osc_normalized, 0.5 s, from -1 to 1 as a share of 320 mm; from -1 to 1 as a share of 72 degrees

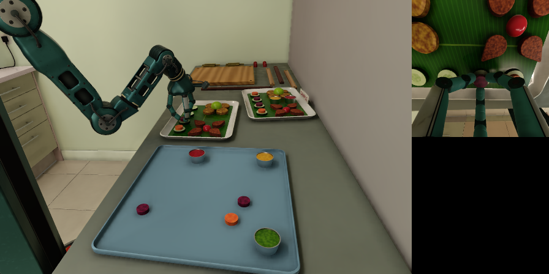R 485 96 31, 0 0 -100, -85 -53 0, 24, tips 0 -19 152, 18 10 152, -18 10 152. Base. Camera 287 -838 427, 25 85 -46, 95 -32 -6

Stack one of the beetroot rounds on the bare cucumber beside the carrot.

[0.000, 0.000, -0.003, 0.000, 0.000, 0.000, 0.60, 0.000, -0.028, 0.007, 0.024, 0.015, 0.008, -0.028, 0.015, 0.010, 0.000, 0.000, 0.000]
